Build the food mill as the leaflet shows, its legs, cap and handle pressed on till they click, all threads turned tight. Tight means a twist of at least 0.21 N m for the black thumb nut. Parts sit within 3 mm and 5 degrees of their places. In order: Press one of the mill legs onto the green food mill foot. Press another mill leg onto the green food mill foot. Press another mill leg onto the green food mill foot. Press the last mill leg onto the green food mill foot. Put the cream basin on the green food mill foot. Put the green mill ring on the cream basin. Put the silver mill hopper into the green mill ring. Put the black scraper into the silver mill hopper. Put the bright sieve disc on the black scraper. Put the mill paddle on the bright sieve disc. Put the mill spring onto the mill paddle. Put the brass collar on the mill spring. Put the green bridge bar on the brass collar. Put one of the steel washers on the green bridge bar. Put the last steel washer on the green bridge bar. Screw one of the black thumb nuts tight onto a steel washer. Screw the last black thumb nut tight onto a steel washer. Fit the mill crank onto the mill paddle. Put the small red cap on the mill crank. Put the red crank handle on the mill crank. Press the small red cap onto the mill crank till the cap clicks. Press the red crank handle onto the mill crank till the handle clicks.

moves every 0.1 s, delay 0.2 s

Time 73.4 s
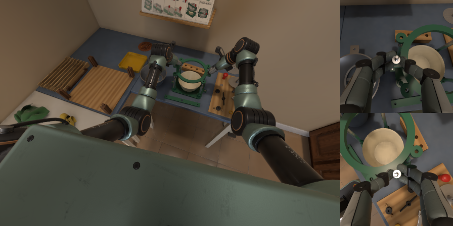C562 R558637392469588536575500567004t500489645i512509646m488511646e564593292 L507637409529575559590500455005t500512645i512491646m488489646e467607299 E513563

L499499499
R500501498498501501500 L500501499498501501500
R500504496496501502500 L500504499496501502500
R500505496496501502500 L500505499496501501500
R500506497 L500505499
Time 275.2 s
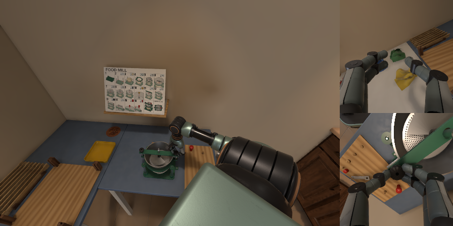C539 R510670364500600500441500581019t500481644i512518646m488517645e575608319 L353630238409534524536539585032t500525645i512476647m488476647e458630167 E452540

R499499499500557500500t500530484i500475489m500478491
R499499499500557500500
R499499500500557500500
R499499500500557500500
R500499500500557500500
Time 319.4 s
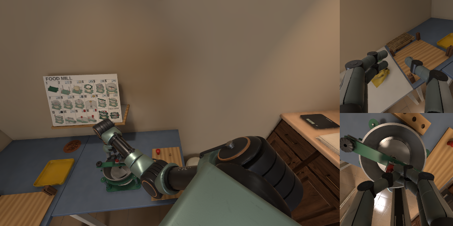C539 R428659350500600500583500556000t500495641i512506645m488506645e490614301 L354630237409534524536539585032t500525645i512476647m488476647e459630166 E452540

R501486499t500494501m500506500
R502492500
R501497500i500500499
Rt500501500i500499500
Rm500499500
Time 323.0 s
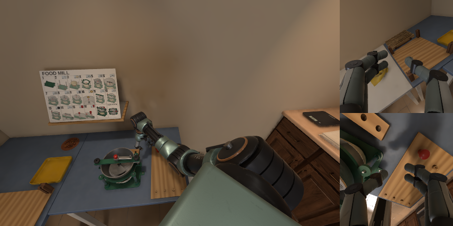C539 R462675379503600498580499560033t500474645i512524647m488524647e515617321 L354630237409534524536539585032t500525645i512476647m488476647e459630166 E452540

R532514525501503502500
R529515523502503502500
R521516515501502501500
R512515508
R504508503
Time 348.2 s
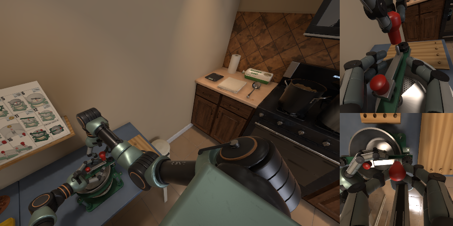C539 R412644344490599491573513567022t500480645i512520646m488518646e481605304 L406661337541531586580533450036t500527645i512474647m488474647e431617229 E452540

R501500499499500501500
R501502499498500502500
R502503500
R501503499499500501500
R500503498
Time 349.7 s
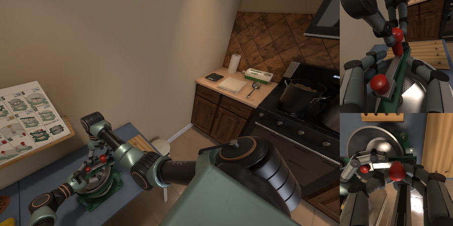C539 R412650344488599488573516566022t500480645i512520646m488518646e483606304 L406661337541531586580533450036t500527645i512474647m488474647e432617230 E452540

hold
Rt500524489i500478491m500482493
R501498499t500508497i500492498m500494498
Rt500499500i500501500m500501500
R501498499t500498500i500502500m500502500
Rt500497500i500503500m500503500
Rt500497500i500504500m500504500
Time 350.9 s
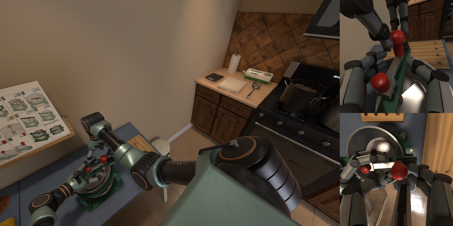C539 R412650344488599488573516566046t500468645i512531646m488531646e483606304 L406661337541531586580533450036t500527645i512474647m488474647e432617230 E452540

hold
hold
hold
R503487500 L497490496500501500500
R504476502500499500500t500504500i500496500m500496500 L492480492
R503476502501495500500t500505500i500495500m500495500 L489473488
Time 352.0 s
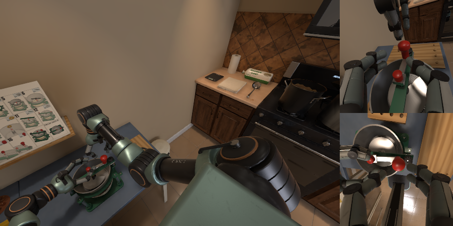C539 R413640345492599489557514581036t500473645i512526646m488526646e479602306 L396648329541532585580533449036t500527645i512474647m488474647e427619222 E452540

R499495497505460499500t500498501i500501500m500501500 L466498468
R500495496505460500500 L469497470
R501495497504461500500 L474497475
R501496498504463501500 L481498482
R501496499503469501500 L491498491
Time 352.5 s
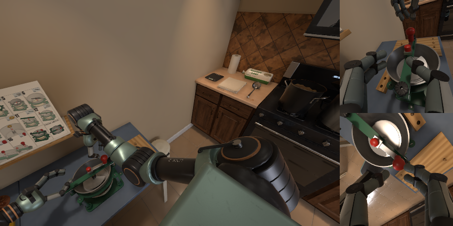C539 R412638344500600494490506599031t500476645i512524646m488524646e477599304 L378646313541531585580533449036t500527645i512474647m488474647e416616214 E452540

R501497499503475501500
R502498500502483501500
R502498499501489501500
hold
R501499499500498500500
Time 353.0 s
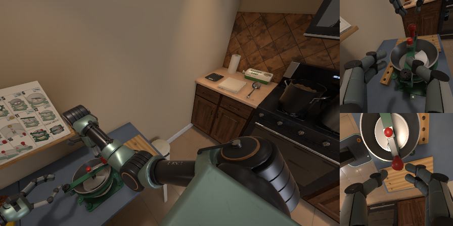C539 R412637344500600500446500584033t500475645i512524646m488524646e476600301 L374646310542531585580533449036t500527645i512474647m488474647e414615213 E452540

hold
hold
hold
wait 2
L502499500
hold
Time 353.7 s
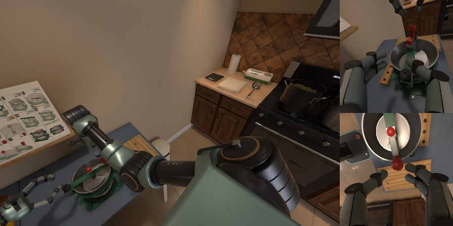C539 R412637343500600500443500582033t500475645i512524646m488524646e476600301 L374646310542531585580533449036t500527645i512474647m488474647e414615213 E452540

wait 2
B500499505
B498497519
B497494536
L502498498 B496493546
B497493543
B498496528
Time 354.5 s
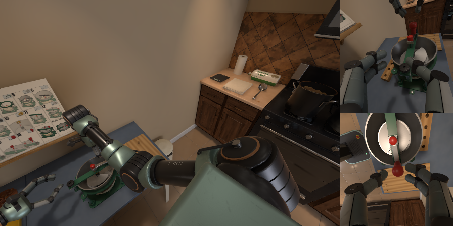C539 R412637343500600500443500582033t500475645i512524646m488524646e476600300 L374646310542531585580533449036t500527645i512474647m488474647e415615211 E452540

hold
hold
hold
hold
hold
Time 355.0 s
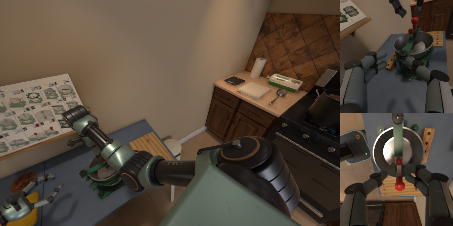C539 R412637344500600500443500582033t500475645i512524646m488524646e476600301 L374646310542531585580533449036t500527645i512474647m488474647e414615213 E452540

hold
hold
hold
hold
R500504501
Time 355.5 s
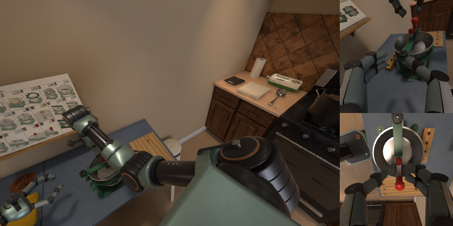C539 R412637343500600500443500582033t500475645i512524646m488524646e476600301 L374646310542531585580533449036t500527645i512474647m488474647e414615213 E452540

R499508502500499500500
R500510501
R501509501 L502499499
R502506500
hold
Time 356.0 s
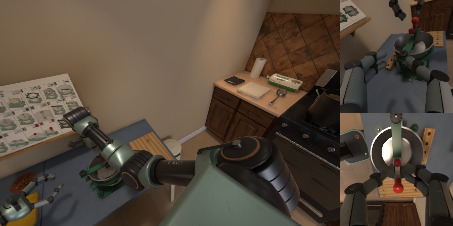C539 R411641344500600500442501582033t500475645i512524646m488524646e477600302 L374646310542531585580533449036t500527645i512474647m488474647e414615213 E452540

hold
hold
R501509499
R502519499501500501500
R503523499
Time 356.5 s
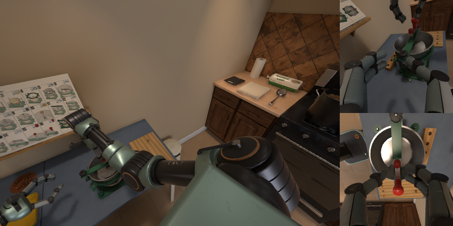C539 R411644344500600500442500582033t500475645i512524646m488524646e477601302 L374646310542531585580533449036t500527645i512474647m488474647e414615213 E452540

R502520499t500504500i500497500m500497500
R501515500t500505500i500496500m500496500
R501509500
R502504499t500505500i500496500m500496500
R502501499t500505500i500496500m500496500
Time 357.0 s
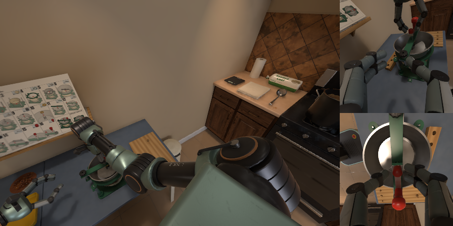C539 R411653344500600501442499582026t500479645i512521646m488521646e479603301 L374646310542531585580533449036t500527645i512474647m488474647e414615213 E452540

hold
Rt500505500i500496500m500496500
Rt500505500i500496500m500496500
hold
Rt500499500i500496500m500501500
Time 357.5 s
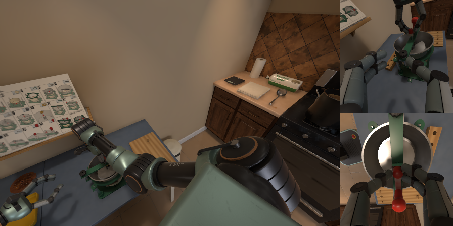C539 R411654344500600501442499582014t500485645i512516646m488517646e479603301 L374646310542531585580533449036t500527645i512474647m488474647e414615213 E452540

Rt500501500i500501500m500501500
Rt500505498i500498499m500497499
Rt500510496i500496498m500494498
Rt500507497
R502497499t500507497i500495498
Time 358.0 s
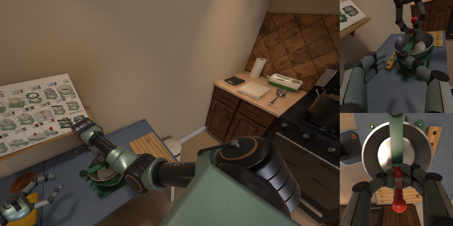C539 R411654344500600501442499582012t500487645i512515646m488516646e479603301 L374646310542531585580533449036t500527645i512474647m488474647e414615213 E452540

R501494499t500506498m500494498
R501494499
hold
hold
hold
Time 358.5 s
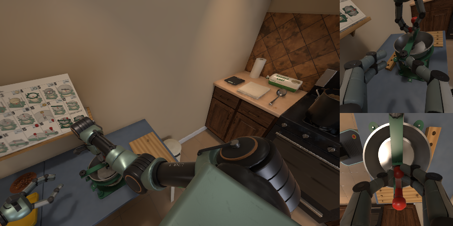C539 R411652344500600501442499582011t500488645i512515646m488516646e479603301 L374646310542531585580533449036t500527645i512474647m488474647e414615213 E452540

R502502499t500508497i500493498m500492498
R502506499t500515493i500488496m500487495
R502507500t500521489i500483493m500482493
R501507500
R502508499t500522488i500483493m500481492
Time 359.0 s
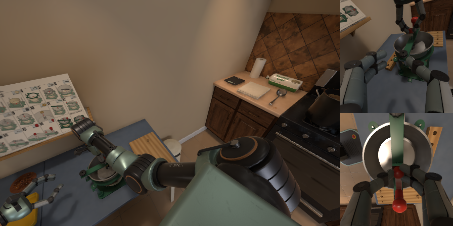C539 R411654344499600501442499582009t500489644i512514646m488515646e479603301 L374646310542531585580533449036t500527645i512474647m488474647e414615213 E452540

R502509499t500524486i500481492m500480491
Rt500527484i500479491m500478490
R503508500t500528483i500478490m500478490
hold
hold
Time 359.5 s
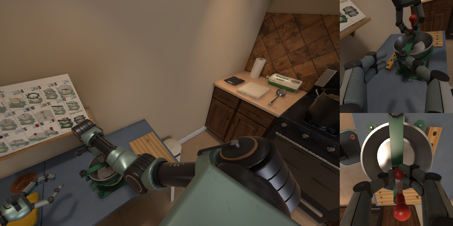C539 R410656345499600501442498582007t500490644i512513645m488513645e478603302 L374646310541531585580533449036t500527645i512474647m488474647e413615214 E452540

R503504500
R503501500
R502498500
R502495499
R502495499
R502495499
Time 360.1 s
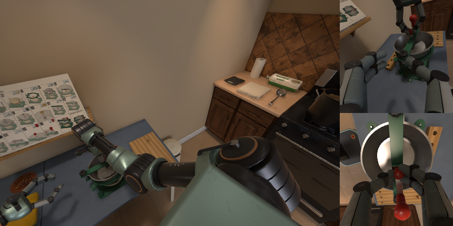C539 R411655344500600501442499582007t500490644i512513645m488513645e479603301 L374646310542531585580533449036t500527645i512474647m488474647e414615213 E452540

hold
hold
R502497499
R502499499t500522488i500483493m500482492
Rt500508497i500494498m500494498
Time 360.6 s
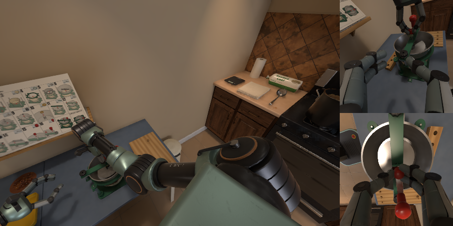C539 R411655344500600501442499582007t500490644i512513645m488514645e479604300 L375646310542531585580532449036t500527645i512474647m488474647e414616212 E452540

R502498499t500499500i500501500m500501500
Rt500498500i500502500m500502500
Rt500497500i500503500m500503500
Rt500497500i500504500m500504500
Rt500490500i500509501m500508500
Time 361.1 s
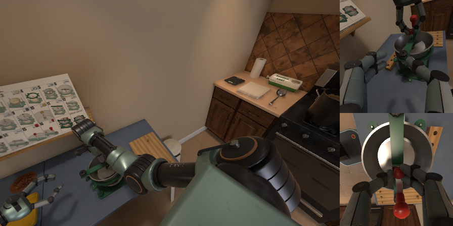C539 R411655344499600501442499582013t500486645i512515645m488516646e479603301 L374646310542531585580533449036t500527645i512474647m488474647e414615213 E452540

Ri500510501m500508500
Ri500506501m500504501
Ri500501500
R502498500i500499500
R502489500t500499501m500499500
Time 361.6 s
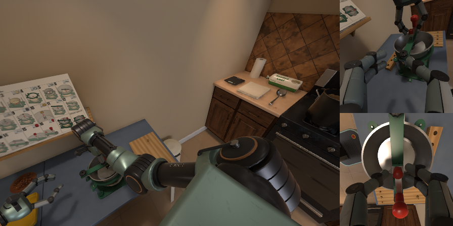C539 R411655344500600501442499582030t500477645i512524646m488524647e479603301 L374646310542531585580533449036t500527645i512474647m488474647e414615213 E452540

R501477500
R500471500500505500500
R499470502500511499500
R497473506500517499500
R496477509500521499500
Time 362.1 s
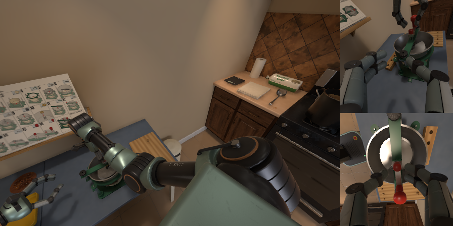C539 R411644345500600501449500586031t500476646i512523646m488523647e477601302 L374646310542531585580533449036t500527645i512474647m488474647e414615213 E452540

R497481508500518499500
R498485505501513499500
R501492501500507500500
hold
R502498499500500500500
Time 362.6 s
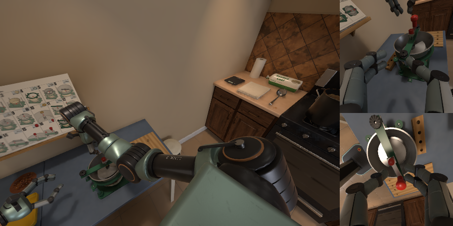C539 R409635348502600501475500597031t500476646i512523646m488523647e474594305 L374646310542531585580533449036t500527645i512474647m488474647e414615213 E452540

hold
hold
B501499492
B504498476
B506496464
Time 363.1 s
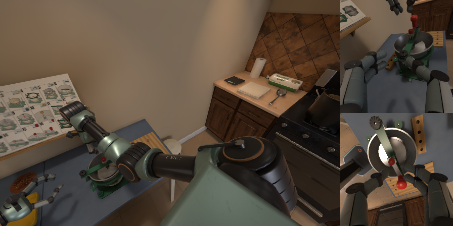C539 R409635348502600501475500597031t500476646i512523646m488523647e474594306 L374646310542531585580533449036t500527645i512474647m488474647e414616213 E452540

B506496463
B504497473
hold
hold
hold
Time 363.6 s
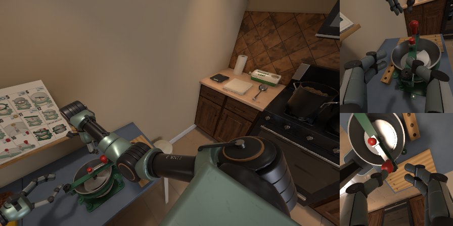C540 R409636347502600500475500597031t500476646i512523646m488523647e474594304 L374646309542532585580532449036t500527645i512474647m488474647e414615211 E452540

hold
hold
hold
hold
hold
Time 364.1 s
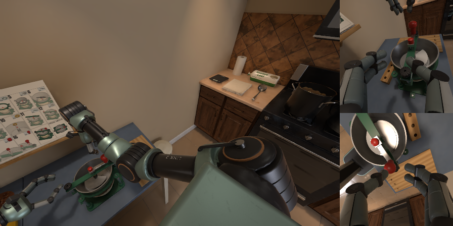C539 R409635348502600501475500597031t500476646i512523646m488523647e474594306 L374646310542531585580533449036t500527645i512474647m488474647e414615213 E452540

hold
hold
R501499499500505500500t500493500i500507501m500507500 L511499504
R501500500500511501500t500490500i500510501m500510500 L522500512500500501500
R503500499500518501500i500509500 L531500519
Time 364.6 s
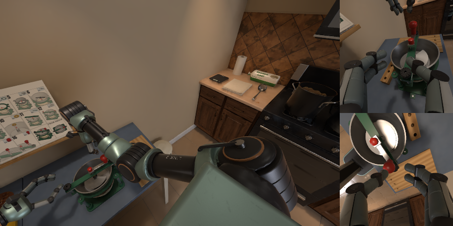C539 R409635348502600501478500598032t500475646i512524646m488524647e474594306 L376646311542531585580533449036t500527645i512474647m488474647e415616213 E452540

R505500497500524501500 L536498524501500501500
R506499494500531502500 L539498528501501500500
R508499492500536502500 L535499529501501500500
R510501490500538502500 L533503530500502499500
R510504490500537501500 L530507529
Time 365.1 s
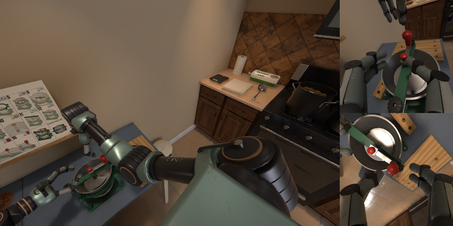C539 R410635345499600500527500596050t500466646i512533647m488533647e475598303 L394646324542531585579534449036t500527645i512474647m488474647e427620220 E452540

R508508493500532500500 L524509522
R506510495500526499500 L517509514499500500500
R503508497499517499500 L508505505
R502506497499511499500
R502503498500506499500
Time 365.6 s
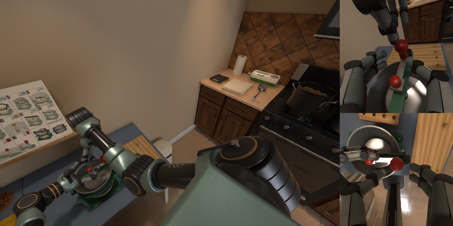C539 R414640342499600500573501569050t500466646i512533646m488533647e478603299 L405651335544531584579532447036t500527645i512474647m488474647e432618227 E452540

hold
hold
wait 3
L500499499
hold
hold
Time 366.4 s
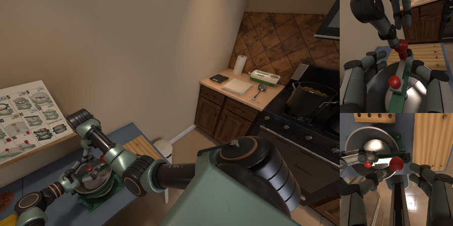C539 R414641342500600500576500565050t500466646i512533646m488533647e478603299 L404651334544531584579532447036t500527645i512474647m488474647e432618227 E452540

hold
R500506501 L504506502500498500500
R498512502 L506513505500497500500
R499513502 L508516505500497500500
R500511501 L507515505
R501509500 L506512504500499501500
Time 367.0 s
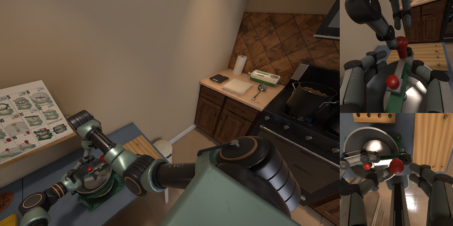C539 R413644343500600500576500565050t500466646i512533646m488533647e478603300 L406655336541531586580532450036t500527645i512474647m488474647e434618228 E452540

R501507500 L504508503500499501500
L503504501
R501500499 L502500499
hold
Rt500505500i500496500m500495500
